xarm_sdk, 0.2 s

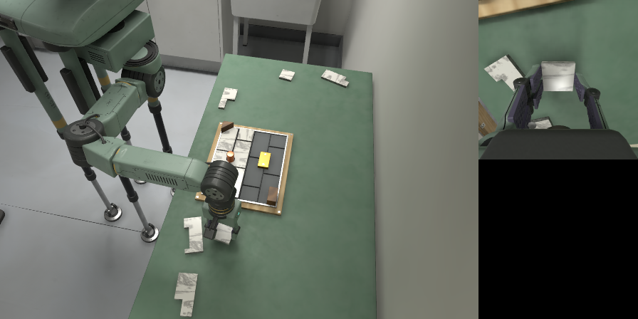R 678 -316 43, 0 0 -100, 100 8 0, 49. Base. Camera 901 -680 942, -26 54 -80, 90 44 0
arm.set_servo_cartesian([677.8, -315.8, 43.4, 179.9, 0.1, 94.7])
arm.set_gripper_position(348)
base.move(0.0, 0.0, 0.0)

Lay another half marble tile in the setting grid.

arm.set_servo_cartesian([679.8, -284.5, 78.4, 181.2, 0.0, 97.4])
arm.set_gripper_position(288)
base.move(-0.1, 0.0, 0.0)
